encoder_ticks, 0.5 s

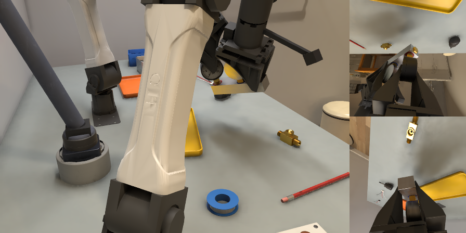R joints 45 25 74 63 75 -86, 387 23 128, 4 40 -92, -73 -62 -30, 32. L joints 51 -13 115 43 118 25, 306 96 156, 68 -10 -72, 24 96 10, 26. Camera 39 -570 351, 23 88 -41, 96 -27 -4
2554,2333,2886,2762,2905,1069,32,2629,1898,3359,2537,3391,2338,26

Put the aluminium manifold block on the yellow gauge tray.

2554,2333,2886,2762,2901,1065,22,2580,1895,3345,2562,3132,1677,16
